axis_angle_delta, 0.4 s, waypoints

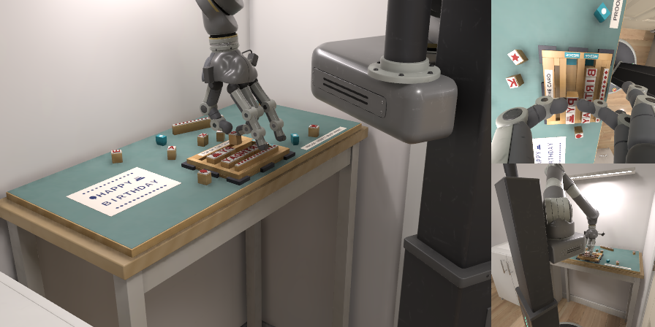R 453 169 938, -10 -6 -99, -89 -44 12, 14, tips 0 -21 158, 30 96 176, 0 17 160, -30 95 176. Base. Camera -675 661 1387, 84 -38 -39, -42 -91 -1

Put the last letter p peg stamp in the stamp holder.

position: 0.0 0.0 -1.1; rotation: -0.45 0.85 0.28 1.7; gripper: 0.0; thumb: 0.0 0.5 -0.3; index: 0.0 0.0 0.0; middle: 0.0 -0.8 -0.4; ring: 0.0 0.1 0.0
base: 0.0 0.0 0.0
